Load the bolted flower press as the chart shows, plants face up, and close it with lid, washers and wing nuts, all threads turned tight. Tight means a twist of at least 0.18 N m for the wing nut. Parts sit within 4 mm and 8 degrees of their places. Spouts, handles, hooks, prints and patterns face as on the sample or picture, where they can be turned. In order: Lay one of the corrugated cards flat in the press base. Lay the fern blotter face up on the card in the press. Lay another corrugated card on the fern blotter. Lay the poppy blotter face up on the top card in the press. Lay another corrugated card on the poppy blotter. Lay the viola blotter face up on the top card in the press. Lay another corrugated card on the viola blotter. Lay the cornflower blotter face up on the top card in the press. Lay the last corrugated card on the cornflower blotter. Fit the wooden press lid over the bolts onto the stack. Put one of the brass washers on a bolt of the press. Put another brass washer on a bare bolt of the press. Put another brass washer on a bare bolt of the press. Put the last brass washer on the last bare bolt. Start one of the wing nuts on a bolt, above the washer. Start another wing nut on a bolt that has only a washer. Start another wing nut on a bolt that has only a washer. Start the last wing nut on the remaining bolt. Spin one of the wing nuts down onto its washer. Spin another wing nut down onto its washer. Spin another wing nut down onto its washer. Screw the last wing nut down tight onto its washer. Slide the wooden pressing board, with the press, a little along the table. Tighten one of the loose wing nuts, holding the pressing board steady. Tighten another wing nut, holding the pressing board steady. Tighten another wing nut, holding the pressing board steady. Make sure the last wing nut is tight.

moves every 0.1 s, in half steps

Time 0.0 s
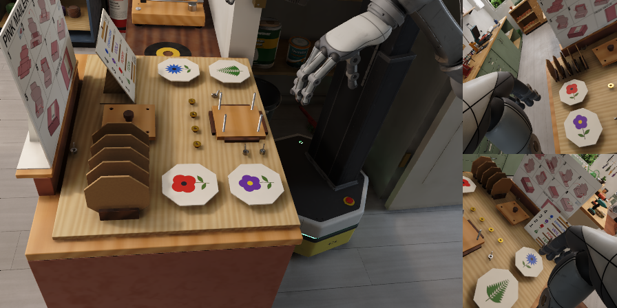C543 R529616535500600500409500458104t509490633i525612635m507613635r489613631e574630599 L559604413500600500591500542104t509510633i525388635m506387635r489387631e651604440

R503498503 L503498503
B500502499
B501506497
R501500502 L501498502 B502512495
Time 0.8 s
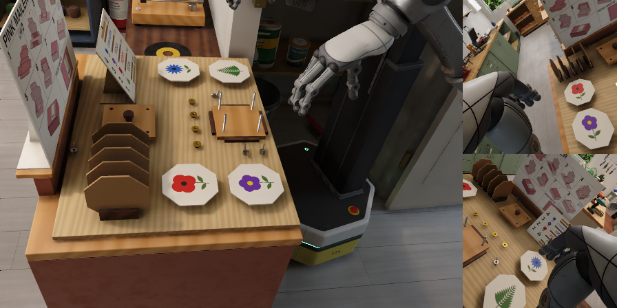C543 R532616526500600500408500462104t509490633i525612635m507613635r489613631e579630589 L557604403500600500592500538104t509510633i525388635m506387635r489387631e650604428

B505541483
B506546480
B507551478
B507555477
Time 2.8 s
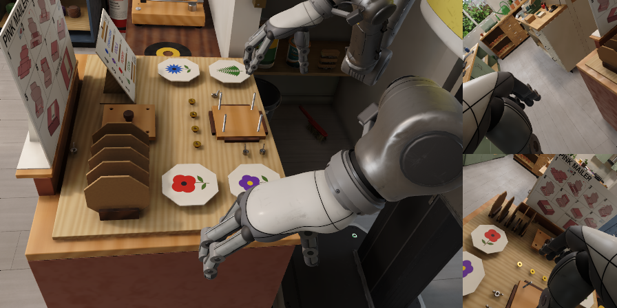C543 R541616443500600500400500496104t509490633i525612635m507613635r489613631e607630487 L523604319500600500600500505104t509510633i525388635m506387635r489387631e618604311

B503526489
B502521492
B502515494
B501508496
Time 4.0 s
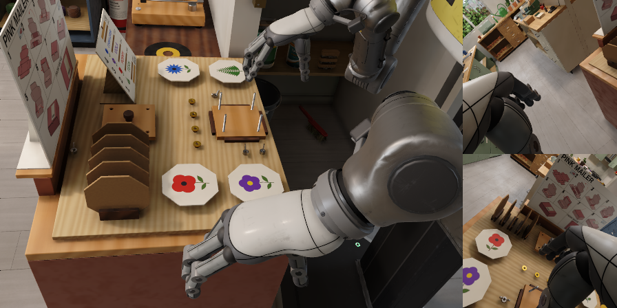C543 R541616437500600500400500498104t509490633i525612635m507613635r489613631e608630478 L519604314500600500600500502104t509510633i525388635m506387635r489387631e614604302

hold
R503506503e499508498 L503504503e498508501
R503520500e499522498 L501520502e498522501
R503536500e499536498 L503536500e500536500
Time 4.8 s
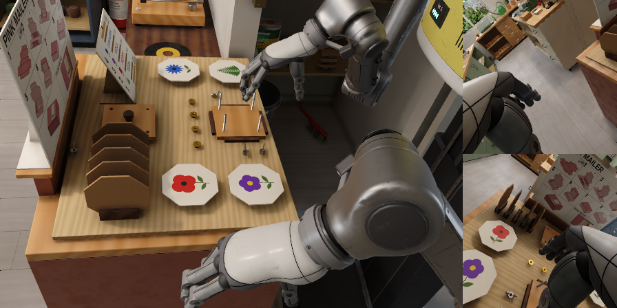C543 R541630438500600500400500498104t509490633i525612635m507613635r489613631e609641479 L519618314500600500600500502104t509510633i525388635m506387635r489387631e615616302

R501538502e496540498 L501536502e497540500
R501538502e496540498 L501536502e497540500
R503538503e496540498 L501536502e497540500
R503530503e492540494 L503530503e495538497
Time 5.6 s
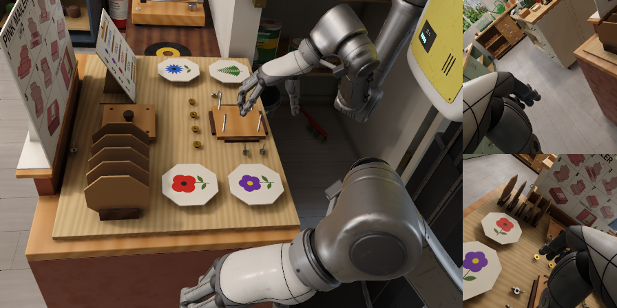C543 R541640438500600500400500498104t509490633i525612635m507613635r489613631e607654478 L519627314500600500600500502104t509510633i525388635m506387635r489387631e614628302

hold
R501500502
Lt500502500i500498499m500499500
Lt499509497i500488495m500493497r500497499
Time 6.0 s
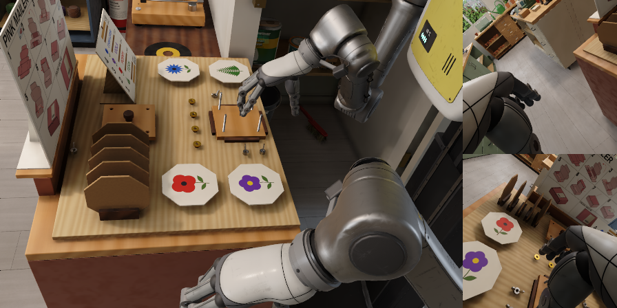C543 R541640438500600500400500498104t509490633i525612635m507613635r489613631e608654478 L519627314500600500600500502104t509512632i525386634m506387635r489387631e614628302

Lt498519490i500479487m500484490r500492495
Lt497524485i500475480m500477483r500482488
Lt498519486i500482482m500479482r500475482
Lt499511491m500489489r500483486
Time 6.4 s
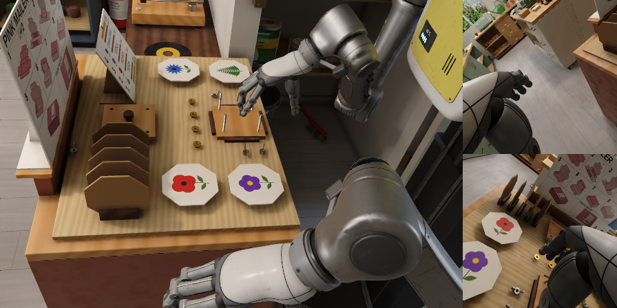C543 R541640438500600500400500498104t509490633i525612635m507613635r489613631e608654478 L519627314500600500600500502104t506536617i525360614m507362617r489364616e614628302

Lm500493493
Lr500495494
hold
Rt500498500i500503499m500501500
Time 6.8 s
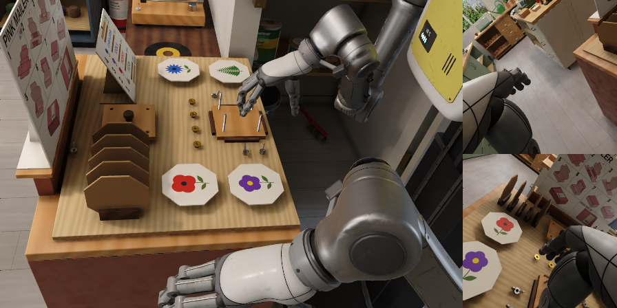C543 R541640438500600500400500498104t509490633i525612635m507613635r489613631e608654478 L519627314500600500600500502104t506539615i525358612m507357612r488357609e614628302

Rt499491496i500512494m500507496r500503499
Rt498481490i500522486m500514491r500512493
Rt498476485i500525480m500521485r500520487
Rt498481487m500519484r500521484
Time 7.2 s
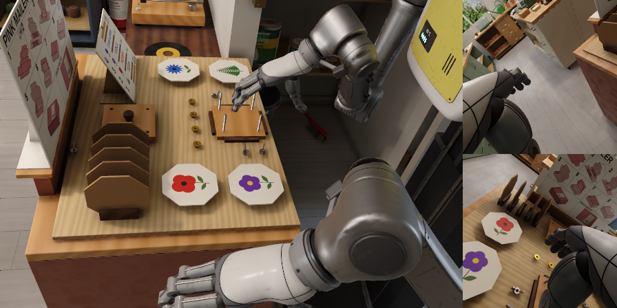C543 R541640438500600500400500498104t506468621i525636619m507631623r489629622e608654478 L519627314500600500600500502104t506539615i525358612m507357612r488357608e614628302

Rt499489491i500509489r500518484
Ri500504496m500509492r500510490
Ri500502498r500505494
Ri500501500m500501500r500499500
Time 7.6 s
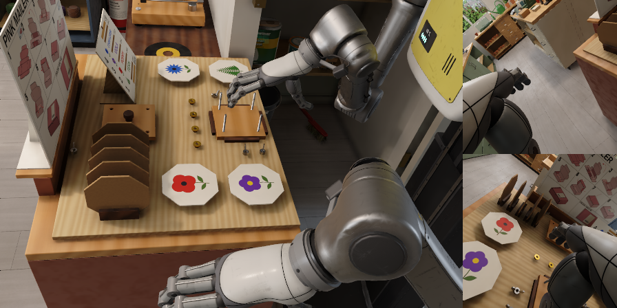C543 R541640438500600500400500498104t506461615i525642612m507642613r488642609e608654478 L519627314500600500600500502104t506539615i525358612m507357612r488357608e614628302

R487500503493500501500t500503502i500496504m500495505r500495505e492498509 L502504514t500499501i500503504m500504504r500504504
R465504505482500500500t501507504i500492507m500491508r500492508e482498528 L498510533t501495503i500507507m500507507r500507507
R438510507470498499500t501508508i500490509m500489509r500490509e476498540 L493520558500498500500t501493507i500510510m500510510r500510509
R412514510457496499500t501511509i500489509m500495504r500493506e469494562 L490530581500496500500t501489509i500511509m500511509r500511509
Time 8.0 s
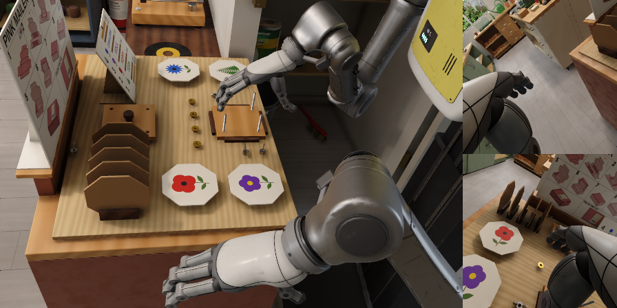C543 R534641437502599488400501497104t506467619i525635619m507633621r489634617e604653483 L518630321500600500600500503104t506535619i525364619m507364619r488364615e612631305

R398516512450498500500t500503504i500495504m500495504r500496504e461490587 L489534593500496500500i500506504m500505504r500505504
R395516512449498501500t500504503i500496503m500497503r500497503e458484603 L491536596500496500500i500505503m500505503r500504504
R397516510449498501500i499500500m500499501e463478596 L493534594500496500500t500498502i500501501m500501500r500502502
R397516510449498501500t499505502i500496502m500499499e473482559 L493534594t499492504i500506503m500503501
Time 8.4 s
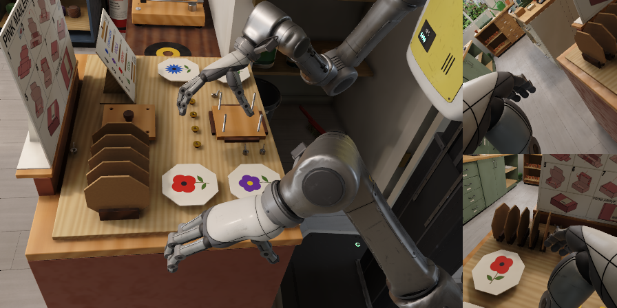C543 R508645437506587450400503493104t507474626i524629624m507629625r489629622e594650502 L515639343500600500600500507104t507526626i525372624m507372624r489371621e607638315

R397518510448498499500t500498499i500499501m500499501 L491536593500498500500t500501499i500501501m500501501
R396520509448500499500t500500499i501500500m499500500 L490538594500496500500t499499500i500501501m500500501
R394520510449500501500t499506503i500496502m500497502 L489538593501496502500t498491503i500506502m500503501
R393520509449500501500t500501500i500500501m500499501 L490536594501496502500t500501500i500499500m500499500
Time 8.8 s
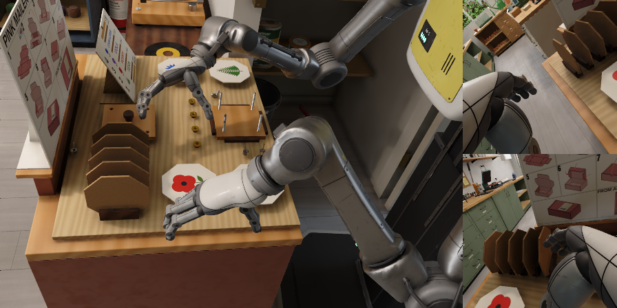C543 R488649436510565425401503490104t507476627i525626625m506628625r489628622e587647505 L512647361500600500600500509104t507522628i525376626m507373625r489371621e602644328

R396520509449500501500i500501500 L490534594t500504498m500499500
R394522507449502501500m500501500 L490536594500498500500
R401524499452502498500 L490534589500496500500
R412526488457500499500e412448472 L492532582
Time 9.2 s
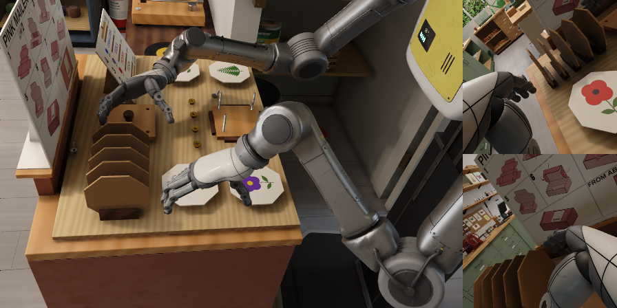C543 R463653435513529405401501487104t507475626i525627625m506627626r489628622e572639502 L508655383500600500599500512104t507526626i525373626m507372625r489371621e598648342

R438522479470502499500e428454469 L496526563500498500500
R473516473486504499500e462476469 L497516544
R496510477e486492480 L501508523
R503502487 L504502507501500502500
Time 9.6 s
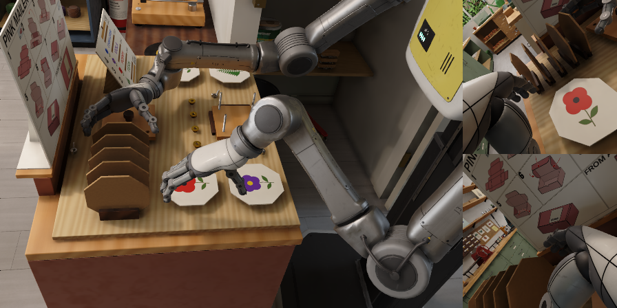C543 R457656430512519403401500488104t507475626i525627625m506628626r489628622e563634496 L507659391500600499599500513104t507526626i525373626m507372625r489371622e596649349

hold
hold
R502500499 L500498500
R504502492
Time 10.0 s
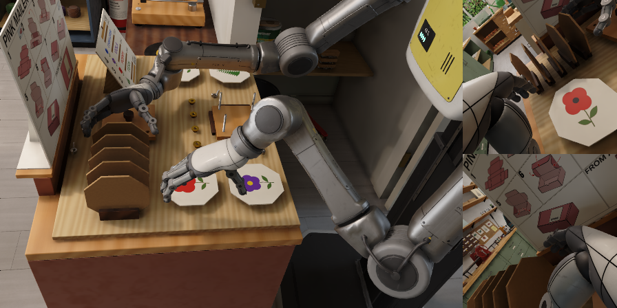C543 R457656430512519403401500488104t507475626i525627625m506628626r489628622e563634496 L507659392500600500599500513104t507526626i525373626m507372625r489371622e596649349

R506504482
R506508476498500501500
R505508475
R503506479
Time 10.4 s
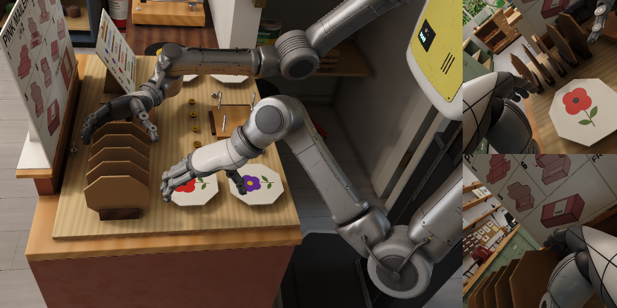C543 R458658425512518402401500488104t507475626i525627625m506628626r489628622e563634493 L507659391500600500599500513104t507526626i525373626m507372625r489371622e596649350

R503504485
R504502492
R504498499501500502500
hold
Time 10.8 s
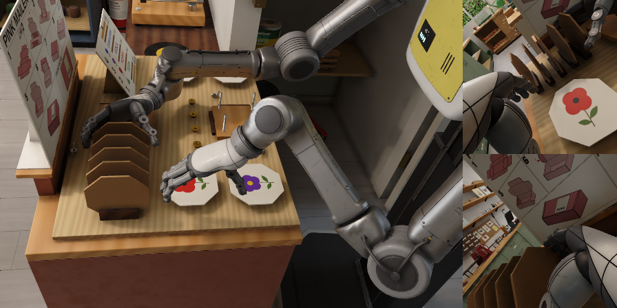C543 R458659423512519403401499488104t507475626i525627625m506628626r489628622e563634492 L507659391500600500599500513104t507526626i525373626m507372625r489371622e596649349

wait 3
R504496499
hold
hold
R503496500
hold
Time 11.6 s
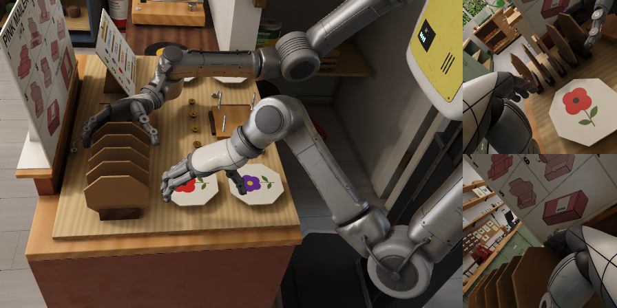C543 R459659423512519403401499488104t507475626i525627625m506628626r489628622e563634492 L507659391500600500599500513104t507526626i525373626m507372625r489371622e596649349

hold
Rt501504501i500496503m500497503r500496503
Rt501505502i500494504m500493505r500493505
Rt501505502i500494504m500495504r500495504
Rt501504502i500494504m500494504r500494503
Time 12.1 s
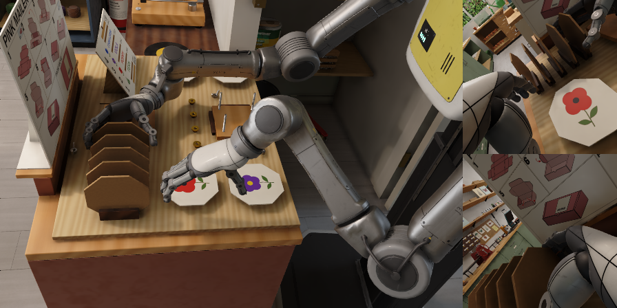C543 R459659423512519403401499488104t508480628i525622630m506622631r489623626e563634492 L507659391500600500599500513104t507526626i525373626m507372625r489371622e596649349

Ri500495503m500495502r500495503
Rt500499499i500498500m500499500r500495503
Rt499503500i499497500m500500499r500496503
Rt499506502m500500499r500499500
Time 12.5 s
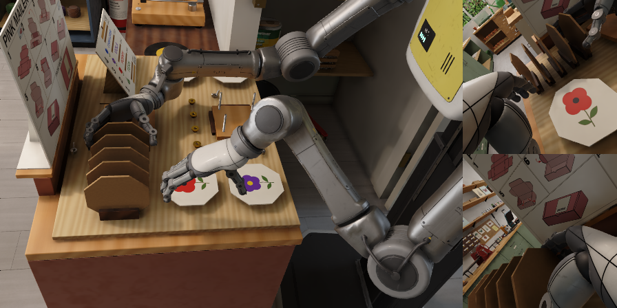C543 R458659423511519402401499488104t508481627i525619630m506619631r489618629e563634492 L507659392500600500599500513104t507526626i525373626m507372625r489371622e596649349

Rt500506503r500498500
Rt499506502i500496502m500498501r500497501
R503486500t499506502i500495503m500497502r500498500
R503466500t499506501e496494524
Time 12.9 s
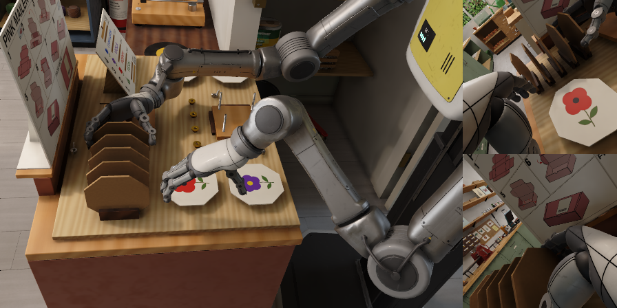C543 R459657423512519402401499488104t508483629i526620631m506618632r488619628e563635492 L507659391500600500599500513104t507526626i525373626m507372625r489371622e596649349

R508444504504500499500t499505501r501497501e501496546
R520426512511500501500t499505501i499495502r501499500
R543438524524500504500t499504501r501498501
R573468538541500505500t499504501i498494502
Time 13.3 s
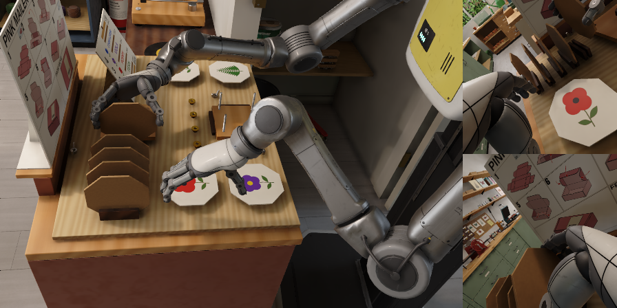C543 R465645427511533406401499488104t508484629i526620631m506618632r489620628e567636504 L507659392500600500599500513104t507526626i525373626m507372625r489371622e596649349

R590492545552498506500t499504501
R596502547558498507500t499504501r501497501
R594504547558498507500t499504500
R594504547556498505500t499504500e544506544
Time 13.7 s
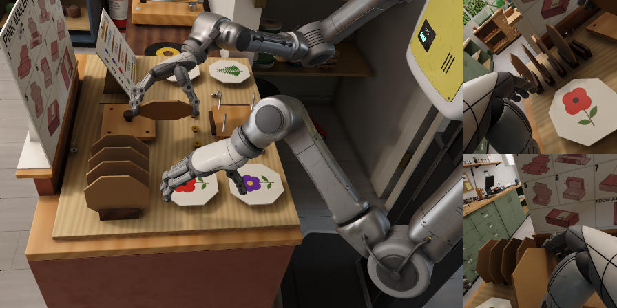C543 R484647439507569428401498488104t508484629i525619631m506618633r489619628e579639519 L507659392500600500599500513104t507526626i525373626m507372625r489371622e596649349

R594506544556498505500t499504501i499495502r500497501e538502539
R594508544558498507500t498504501m501498500e534504529
R594508544559498505500t498504501e530502524
R594508544558498504500t498504501r501497501e522496526
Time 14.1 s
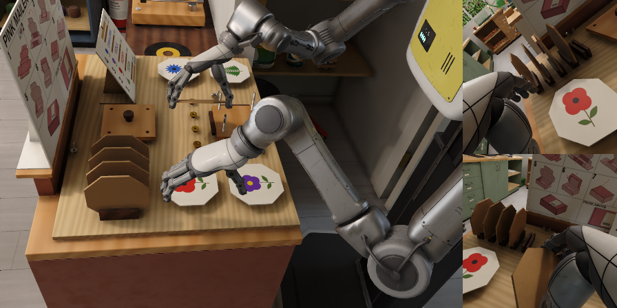C543 R504649451501593463401497488104t508483629i525620631m506618632r488619629e588640526 L507659392500600500599500513104t507526626i525373626m507372625r489371622e596649349

R594510544558498504500t498504501
R594512544559498503500t498504501
R588518544557498502500t498505501
R578528537551498502500t498505501
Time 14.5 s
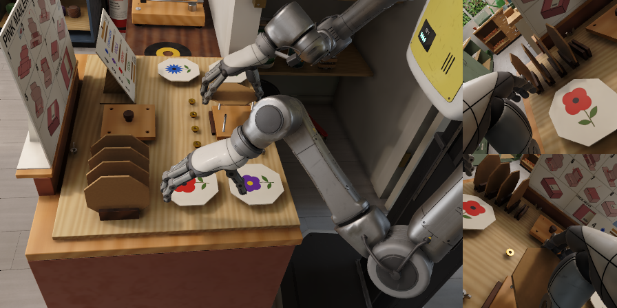C543 R523652463496600502401497487104t508483629i526620631m507618632r489619629e593639531 L507659392500600500599500513104t507526626i525373626m507372625r489371622e596649350

R557536528540498501500t498505501
R530538514t498504501
R511530504509498498500t498504500
Rt498504500i498495501
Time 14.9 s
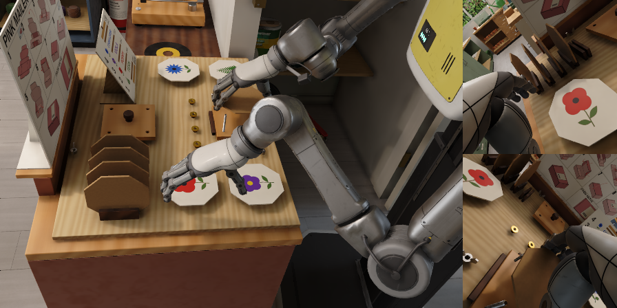C543 R528659466495599516401498485104t508483629i526620631m507618632r489619629e597640533 L507659392500600500599500513104t507526626i525373626m507372625r489371622e596649350

Rt498504501
Rt498504501r501496501
R503500500t498505501
R503502500t498505501r501497501
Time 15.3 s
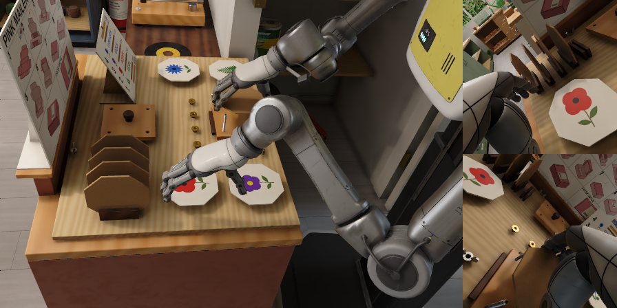C543 R528659466496599516401498485104t508484629i525619631m507618632r489619629e597640533 L507659392500600500599500513104t507526626i525373626m507372625r489371622e596649350

R503506500t498505501
R504512499t498504501i499496502
R504518499t498504501r501496501
R502528499t498504501
